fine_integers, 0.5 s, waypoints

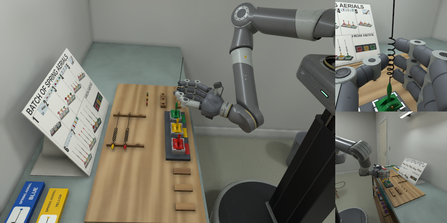R 540 -165 163, 83 -55 3, -55 -83 0, 6, tips 0 -16 175, 30 14 178, 0 14 177, -30 14 178. Base. Camera 709 673 708, -12 -79 -60, -99 9 8
53986,-16538,16298,18596,-5593,19147,618,0,-1572,17481,3034,1366,17752,0,1376,17742,-3034,1369,17794,0,0,0

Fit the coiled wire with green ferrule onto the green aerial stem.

53966,-16641,15280,18692,-5694,19039,0,0,1611,15690,3034,-409,16958,0,-416,16947,-3034,-440,17003,1,0,4
